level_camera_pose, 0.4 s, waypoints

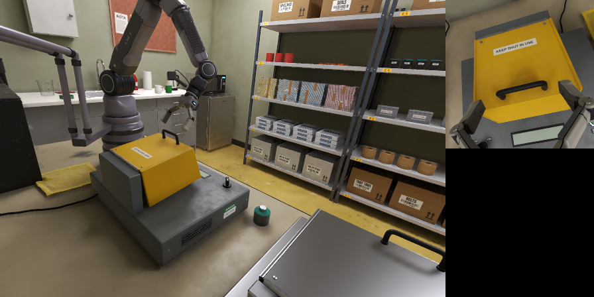R -137 181 627, -43 76 -48, -74 0 68, 92. Camera 436, 2 36 93, 100 -6 0
R466545407457576452426500568092

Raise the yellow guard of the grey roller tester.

R463553404457576452426500568060
